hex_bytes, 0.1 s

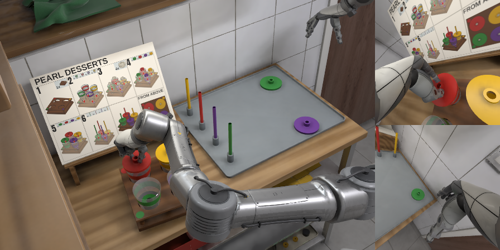R 455 865 1377, 0 100 0, -80 0 60, 104, tips 9 -10 133, 25 112 135, 6 113 135, -11 113 131. L -246 960 896, -1 100 1, 85 1 -52, 8, tips 16 -32 134, 17 -65 135, 7 -48 68, -11 -47 60. Base. Camera 1112, -5 68 73, 100 8 0

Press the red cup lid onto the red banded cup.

8008008008008008000008008008008008008008008008008008008007FE7FE828800800800FFF800800800800800800800800800800800800800800800
